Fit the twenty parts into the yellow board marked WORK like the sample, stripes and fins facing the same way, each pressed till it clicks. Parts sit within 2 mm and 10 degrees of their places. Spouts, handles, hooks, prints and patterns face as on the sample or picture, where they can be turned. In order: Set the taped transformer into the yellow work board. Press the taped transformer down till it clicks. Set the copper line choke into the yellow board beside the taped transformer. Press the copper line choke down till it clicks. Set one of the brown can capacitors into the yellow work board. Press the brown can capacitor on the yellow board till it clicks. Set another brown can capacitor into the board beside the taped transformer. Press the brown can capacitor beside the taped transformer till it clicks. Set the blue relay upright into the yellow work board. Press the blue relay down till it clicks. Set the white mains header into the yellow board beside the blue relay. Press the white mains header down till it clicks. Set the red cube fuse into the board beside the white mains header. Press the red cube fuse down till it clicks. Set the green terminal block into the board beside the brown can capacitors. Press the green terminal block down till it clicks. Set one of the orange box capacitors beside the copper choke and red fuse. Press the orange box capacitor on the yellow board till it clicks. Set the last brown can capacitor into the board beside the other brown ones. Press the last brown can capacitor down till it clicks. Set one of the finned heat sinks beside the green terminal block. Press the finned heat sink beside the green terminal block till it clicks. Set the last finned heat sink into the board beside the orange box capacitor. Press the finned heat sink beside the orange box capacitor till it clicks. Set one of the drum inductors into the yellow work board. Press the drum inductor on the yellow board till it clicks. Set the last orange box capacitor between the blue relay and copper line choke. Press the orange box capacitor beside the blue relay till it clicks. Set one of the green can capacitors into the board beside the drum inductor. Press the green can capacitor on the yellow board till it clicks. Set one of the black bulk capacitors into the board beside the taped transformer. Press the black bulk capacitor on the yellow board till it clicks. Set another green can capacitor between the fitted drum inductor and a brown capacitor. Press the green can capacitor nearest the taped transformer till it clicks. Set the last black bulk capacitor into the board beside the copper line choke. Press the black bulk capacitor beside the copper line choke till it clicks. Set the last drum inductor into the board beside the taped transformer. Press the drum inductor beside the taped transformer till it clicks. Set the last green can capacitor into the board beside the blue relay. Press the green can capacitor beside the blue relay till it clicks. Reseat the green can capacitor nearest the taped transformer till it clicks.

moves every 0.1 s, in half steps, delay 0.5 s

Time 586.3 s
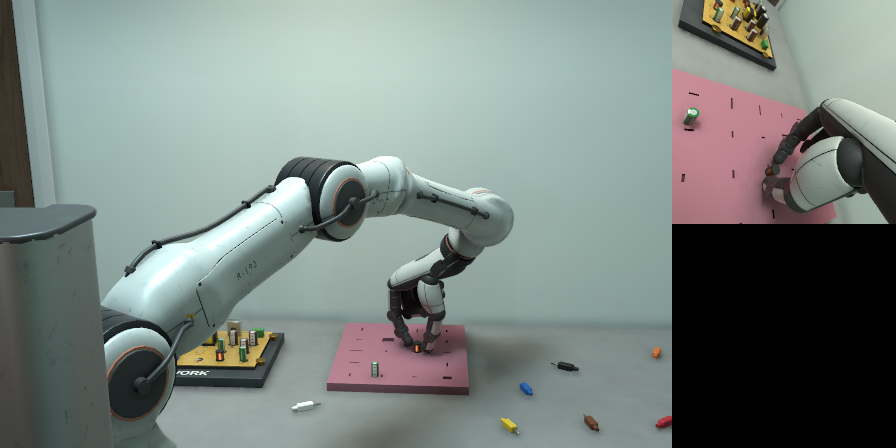C513 R539641601508599513426498567002t530549677i531588678m508557591r486553584l470554577e495554499

Ri500498500
Ri499497500
hold
Rt501501500i499497499
Ri499496499
Rt501502499
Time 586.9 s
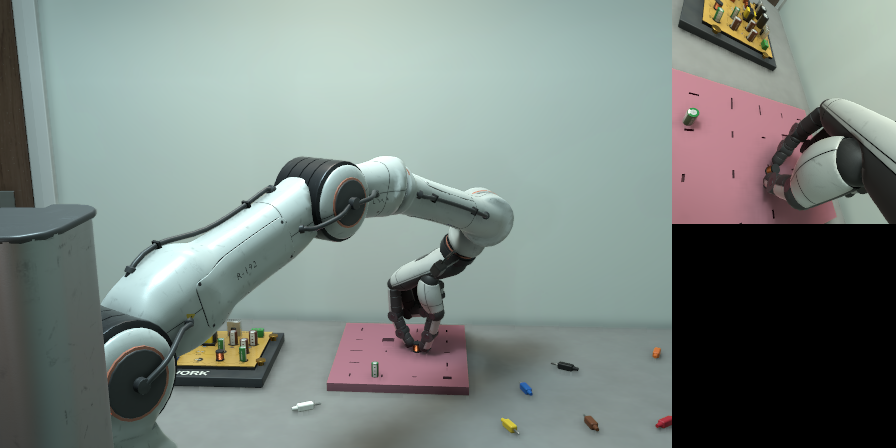C513 R539641601508599513426498567000t530551677i531586678m508557591r486553584l470554577e495554499

Rt501503499
Rt501504499
R499496498t501506499
R499490498
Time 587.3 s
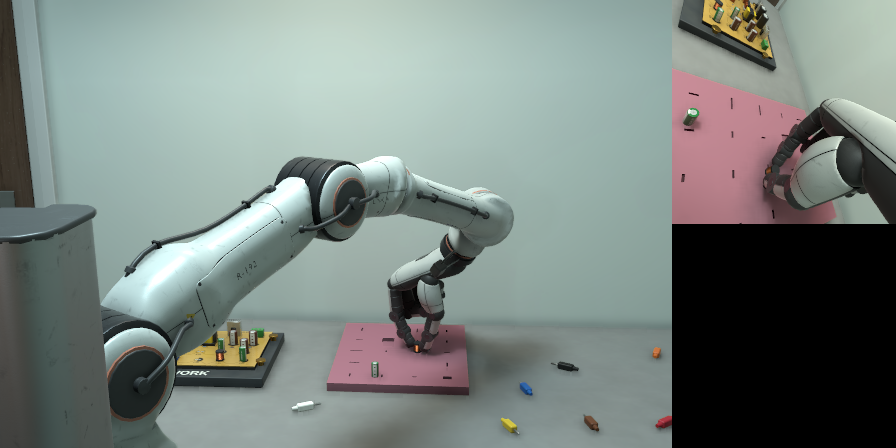C513 R539641601508599513426498567000t530550677i530584678m508557591r486553584l470554577e495554499

R499484498
R497476497
R497476497
hold
